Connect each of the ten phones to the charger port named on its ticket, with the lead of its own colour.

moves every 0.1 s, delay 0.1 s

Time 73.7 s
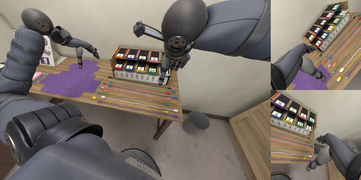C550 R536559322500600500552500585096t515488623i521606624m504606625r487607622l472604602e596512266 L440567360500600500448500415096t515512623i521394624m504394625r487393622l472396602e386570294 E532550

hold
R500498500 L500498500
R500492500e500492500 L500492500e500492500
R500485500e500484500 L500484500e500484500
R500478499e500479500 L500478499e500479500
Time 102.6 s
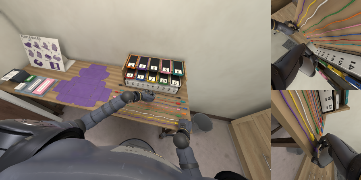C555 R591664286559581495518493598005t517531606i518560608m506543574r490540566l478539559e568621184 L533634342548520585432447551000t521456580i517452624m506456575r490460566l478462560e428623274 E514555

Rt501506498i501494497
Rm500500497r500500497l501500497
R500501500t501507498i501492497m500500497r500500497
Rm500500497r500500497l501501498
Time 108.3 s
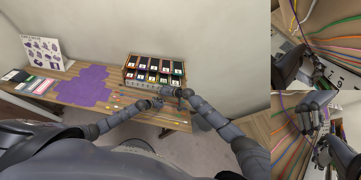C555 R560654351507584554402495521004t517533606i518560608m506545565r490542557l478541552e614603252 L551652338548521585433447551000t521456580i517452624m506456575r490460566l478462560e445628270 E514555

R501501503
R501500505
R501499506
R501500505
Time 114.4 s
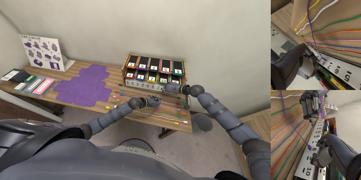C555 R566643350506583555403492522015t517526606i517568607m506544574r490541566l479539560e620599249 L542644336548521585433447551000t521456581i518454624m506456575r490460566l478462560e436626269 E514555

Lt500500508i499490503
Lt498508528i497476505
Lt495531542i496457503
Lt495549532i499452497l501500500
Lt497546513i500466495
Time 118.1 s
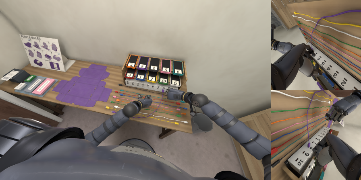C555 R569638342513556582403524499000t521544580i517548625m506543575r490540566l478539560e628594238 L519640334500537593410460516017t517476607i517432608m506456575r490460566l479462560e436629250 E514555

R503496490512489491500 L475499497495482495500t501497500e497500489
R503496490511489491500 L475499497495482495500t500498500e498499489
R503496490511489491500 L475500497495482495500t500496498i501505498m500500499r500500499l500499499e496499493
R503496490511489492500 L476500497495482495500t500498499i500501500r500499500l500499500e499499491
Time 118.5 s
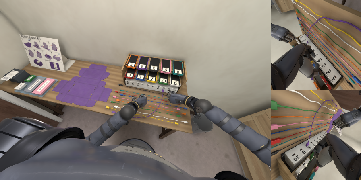C555 R570636338507542591407536491000t521544580i517548625m506543575r490540566l478539560e631589233 L509640333482544588406467497016t517475607i517433608m506456575r490460566l479462560e435629245 E514555

R503496492510490493500 L475500497496482495500i500499500r500500501e500499489
R502497493509490494500 L475500497496482494500m500500501r500500501e497498492
R502498494507492495500 L475499497497482493500e498499491
R502498496505494496500 L475500497497482493500e502499487
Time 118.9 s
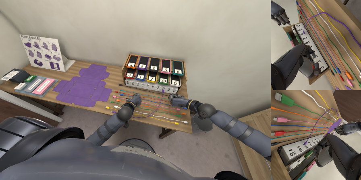C555 R571634334495525597415549483000t521544580i517548625m506543575r490540566l478539560e635583231 L496640331462553576408475471013t517473606i517434607m506456574r490460566l478461560e433628242 E514555

R500499497503497498500 L474500497497482494500e498498492
L474500497497482493500e496497494
L474500497498482493500e499498490
L474500497498482493500e497498491
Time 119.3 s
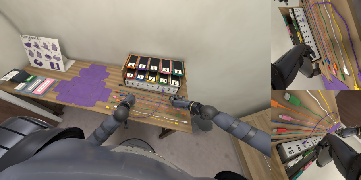C555 R571633333491521597417553481000t521544580i517548625m506543575r490540566l478539560e637580231 L486641329451559564415481452013t517473606i517433607m506457575r490460566l478461560e432628238 E514555

L474500497499482493500e493498495
L473500497499482493500e495498492
L473501497500482492500
L473503496500483492500
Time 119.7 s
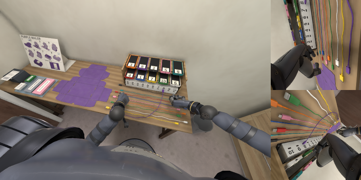C555 R571633333491521597417553481000t521544580i517548625m506543575r490540566l478539560e637580231 L473641327442568546431490429013t517473606i517433607m506457575r490460566l478461560e430627234 E514555

L474507496501483492500e496497488
L474510496501482493500e489496493
L473515497502483493500e491495490
L473520497502484493500e498495484
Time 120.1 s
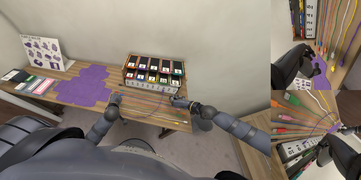C555 R571633333491521597417553481000t521544580i517548625m506543575r490540566l478539560e636580231 L463643325441574533448497415013t517473606i517433607m506457575r490460566l478461560e429625229 E514555

L476523496502485493500e502496483
L479522497503486494500e503496486
L484518498503489496500e497496493
L488513498502492497500e496497497
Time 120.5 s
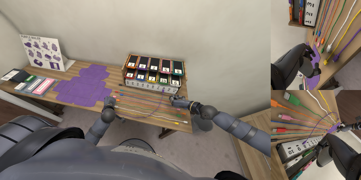C555 R571633333491521597417553481000t521544580i517548625m506543575r490540566l478539560e637580231 L452653323443579521471505404013t517473606i517433607m506457575r490460566l478461560e428623223 E514555

L493507499
R500500500
hold
hold
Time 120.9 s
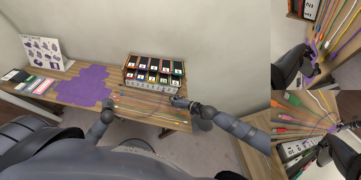C555 R571633333491521597417553481000t521544580i517548625m506543575r490540566l478539560e637580231 L448657322444581519478507403013t517473606i517433607m506457575r490460566l478461560e427622221 E514555

hold
L500507501500499500500
L500515502499498500500
L501517501
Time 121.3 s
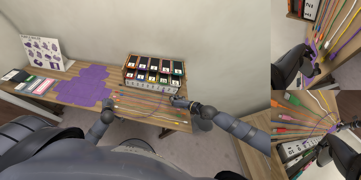C555 R571633333491521597417553481000t521544580i517548625m506543575r490540566l478539560e637579231 L448658322444581518479507403013t517473606i517433607m506457575r490460566l478461560e428622221 E514555

L501515501
L500512500
L500509500
L500505500
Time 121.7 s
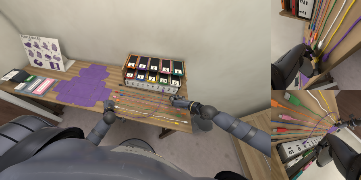C555 R571633333491521597417553481000t521544580i517548625m506543575r490540566l478539560e637579231 L449664322443581517480506402013t517473606i517433607m506457575r490460566l478461560e429623222 E514555

hold
Lt503501502
hold
Lt504501502i500500501
L499506501t504501502e495499502
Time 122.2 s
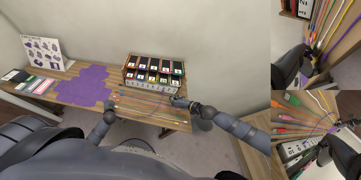C555 R571633333491520597417553481000t521544580i517548625m506543575r490540566l478539560e636580231 L449664323443581517480506402012t515472605i517433607m506457575r490460566l478461560e429623222 E514555

L499507501t505501502e492499504
Le494499503
hold
Lt506502502
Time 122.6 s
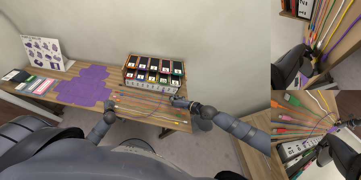C555 R571633333491520597417553481000t521544580i517548625m506543575r490540566l478539560e636580232 L449665323443581517480507402012t515472606i517434608m506457575r490460566l478461560e427623224 E514555

hold
Lt505497502i500504501
Lt503496501i500505500
Li501505500
Li501506499
Li501505500
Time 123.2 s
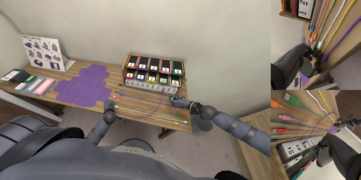C555 R571633333491520597417553481000t521544580i517548625m506543575r490540566l478539560e636580231 L449665323444581517480507402009t515471606i518436608m506457575r490460566l478461560e427623224 E514555

Lt502497500i500505500
Lt502502500i500505500
hold
hold
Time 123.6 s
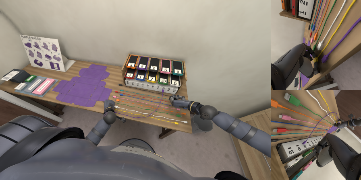C555 R571633333491521597417553481000t521544580i517548625m506543575r490540566l478539560e636580231 L449665323444581518480508402007t515470605i518439607m506457575r490460566l478461560e427623224 E514555

Li500504501
Lt502501501
Li501504500
Lt502499500i500502499m500500499r500500499
L498508496t502496499i501504498m500500497r500500498l501500498
Lt502493498i501507497r500500497
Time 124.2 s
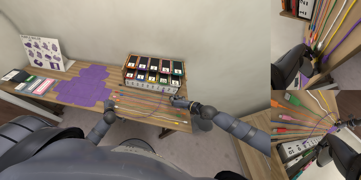C555 R571633333491521597417553481000t521544580i517548625m506543575r490540566l478539560e636580231 L449665323444581518480508402006t516470605i518441607m506457574r490460566l478461560e427623224 E514555

Lm500500497r500500497l501500497
Li501508498m500500497r500500497
Lm500500497r500500497l500500498
Lm500500497r500500497l500500498
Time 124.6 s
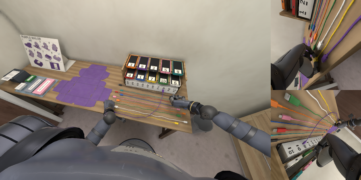C555 R571633333491520597417553481000t521544580i517548625m506543575r490540566l478539560e636580231 L449665323444581518480507402004t516467605i518440607m506456570r490460563l479461557e427623224 E514555

hold
Lm500500497r500500497l500499498
hold
L498507499m500500497r500499498l500499498
L498503499
L498499499
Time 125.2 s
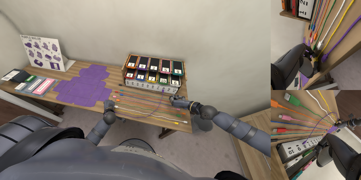C555 R571633333491520597417553481000t521544580i517548625m506543575r490540566l478539560e636580231 L449665323444581518480508402004t516467605i518440607m506456565r490460558l478459553e427623224 E514555

L498495500m500499498r499499499l500499498
L499492500i502509496
L500490500t500499499i501507497m500499499r500499499
L500490500t500501499i501505498r500498499
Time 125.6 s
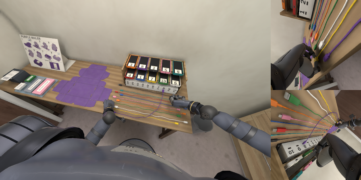C555 R571633333491521597417553481000t521544580i517548625m506543575r490540566l478539560e637579231 L449663322443581517480506402004t517467606i518440608m506455563r490459557l478458551e427623223 E514555

L500494500m500500501r500499500l501500501
Lt499500499i501504498m500500502r500500501
L500500500t499499499
hold
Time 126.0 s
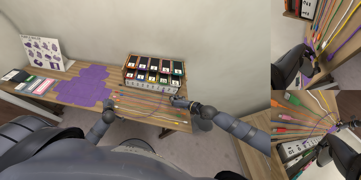C555 R571633333491521597417553481000t521544580i517548625m506543575r490540566l478539560e637579231 L449660322443581517480507402006t517469606i519442608m506455563r490457557l479458551e427623223 E514555

L501499500
L503497503500503500500
L507493506500507500500
L511488510500511500500
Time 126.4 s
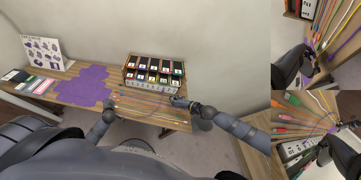C555 R571633333491521597417553481000t521544580i517548625m506543575r490540566l478539560e637579231 L449660323444581518478506403006t517469606i519442608m506455564r490458557l479458552e427623224 E514555

L515483513500515500500
L518481515500518499500
L520481516500519499500
L522483515500519500500
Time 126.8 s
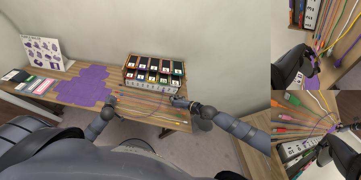C555 R571633333491521597417553481000t521544580i517548625m506543575r490540566l478539560e637579231 L454654328447581527462506408006t517469606i519442608m506455564r490458557l479458552e421622230 E514555

L524485513499519500500
L527488510499519500500
L530491508500519499500t500498499m500500501l500501501
L533495506500519499500
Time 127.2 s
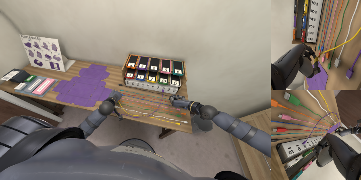C555 R571633333491521597417553481000t521544580i517548625m506543575r490540566l478539560e637579231 L466647335458581541435505424006t517469606i519442608m506455564r490458557l479458552e414621241 E514555

L535498505499518499500
L537500504499518499500t499499499m500500499
L538500503499519499500l500499499
L538500503499519499500t500498498i501505497r500499499
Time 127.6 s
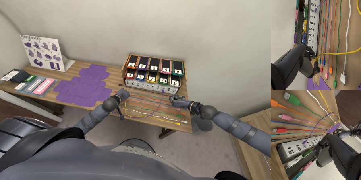C555 R571633333491521597417553481000t521544580i517548625m506543575r490540566l478539560e637580231 L481645337471581550417506444005t517468606i519441608m506455565r490458557l478459552e413621252 E514555

L538500503499519499500t500497498m500500499
L538500503499519499500t500496498i501506496
L538500503499519500500t500495498i501507496m500500499
L538499503499519500500i501508495r500500499
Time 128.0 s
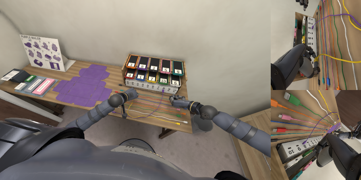C555 R571633333491521597417553481000t521544580i517548625m506543575r490540566l478539560e637580231 L498645339487582555405505469005t516468606i519441608m506455564r490457557l478458552e416621265 E514555

L538500503498519499500l500500499
L538500503498519499500
R499501500 L539500503499519500500t500496497
R495505499 L542501503499518500500
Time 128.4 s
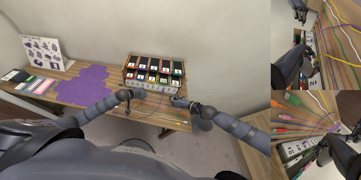C555 R571633333491521597417553481000t521544580i517548625m506543575r490540566l478539560e637580231 L513646340500583556400505493004t516467606i518441608m506455563r490457556l478458551e421618279 E514555

R489511497 L544504503499516500500
R481520494 L545507503499511499500
R475526494 L544510503500506499500
R474527498 L540512505
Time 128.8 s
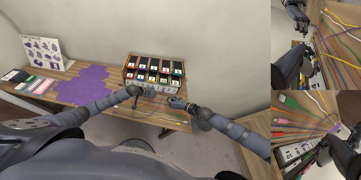C555 R568636332491520597417553481000t521544580i517548625m506543575r490540566l478539560e634586230 L531647342513584553402504517004t516467606i518440608m506455563r490457556l478458551e433616291 E514555

R476524505 L534512509
R480520511500499500500 L522510515
R484517513 L512508519
R487513513 L506506519
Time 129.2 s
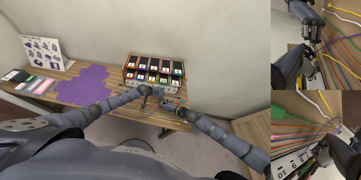C555 R557648333490520597417553481000t521544580i517548625m506543575r490540566l478539560e625598233 L548652346515584553402505520004t516467606i518440608m506455563r490457556l478458551e446616295 E514555

R490510510 L504505515t499499498i501506497
R495504506 L502502509t500501499i501504498
R498501501 Lm500500501r499500501l501500501
Li501504498
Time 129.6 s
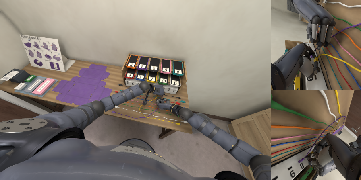C555 R553653338490520597417553481000t521544580i517548625m506543575r490540566l478539560e622602237 L550654353515584553402505520005t516468606i518441608m506455563r490457556l478458551e450614298 E514555

Lt500498499i501505498r500501501l501501502
R500500500
L500501503
L501501506499500500500
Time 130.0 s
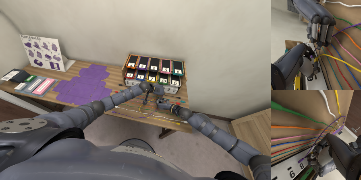C555 R553653338490520597418553480000t521544580i517548625m506543575r490540566l478539560e622602237 L550654353515584553402505520005t516469606i519441608m506455564r490458557l479459552e450614298 E514555

L502500506
L502500506
L501500505
L501499505
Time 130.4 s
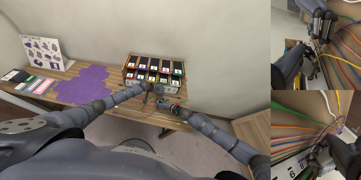C555 R553653338490520597418553480000t521544580i517548625m506543575r490540566l478539560e622602237 L551655355515584552402505520005t516468606i519441608m506455564r490458557l479459553e451613299 E514555

R500499503 L501500504
R499499506 L501500503
R498500509 L501500502
R498501511
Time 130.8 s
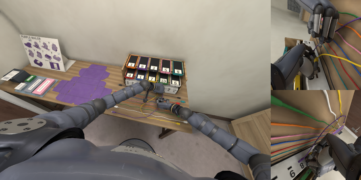C555 R553652338490520597418553481000t521544580i517548625m506543575r490540566l478539560e621602238 L551655357515584552402505520005t516468606i519441608m506455564r490458557l479459553e452612300 E514555

R498501513e495503510 L500500502m500500501
R498501513e495503510 L499500502
R498500511e496501510
R498500510e497499510 Lt500497498i501506497m500500499r500499500l500499499
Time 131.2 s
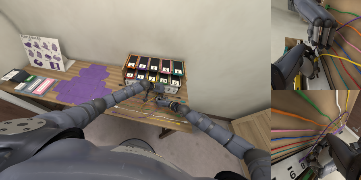C555 R552653344490520597418553480000t521544580i517548625m506543575r490540566l478539560e620602242 L551654357515584552402505520005t516468606i519441608m506455565r490458557l479459553e452612301 E514555

R499500509 Lt500496498r500499499
R499500508 L501501501i501508496
R499500507 L503501501t500495497m500500499l500500499
R499500506 Li501509495
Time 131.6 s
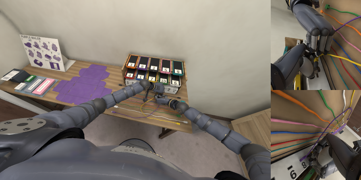C555 R551653348490520597418553481000t521544580i517548625m506543575r490540566l478539560e619602246 L551655358515584552402505520004t517468606i519441608m506455564r490457557l478458552e452612301 E514555

R501500506
R502500507 L502500501
R502499508 L501500502
R502499507 L500500502
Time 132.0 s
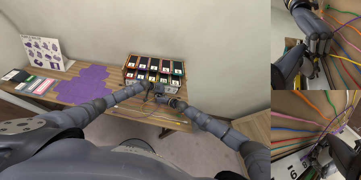C555 R551653350490521597418553480000t521544580i517547624m506543575r490540566l478539560e619601249 L551655358515584552402505520005t517468606i518441608m506455563r490457556l478458551e453612301 E514555

R502498507i500502501
R503498509
L501500501t499496497r500500499
Lt499495497
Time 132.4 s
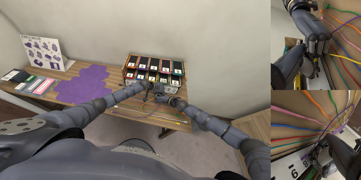C555 R551653351490521597418553480000t521544580i517548625m506543575r490540566l478539560e619600251 L551655358515584552402505520004t517468606i518441608m506455563r490457556l478458551e452612301 E514555

hold
Ri499501500
hold
R501497507i499502501
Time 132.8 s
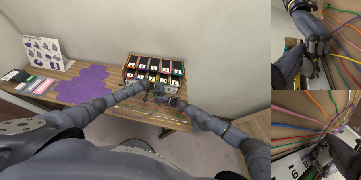C555 R552653351490521597418553480000t521544581i518548624m506543575r490540566l478539560e619599251 L551655358515584552402505520004t517468607i518441608m506455563r490457556l478458551e453612301 E514555

R500497508i499503501
R500496510
R502496512
R503495514
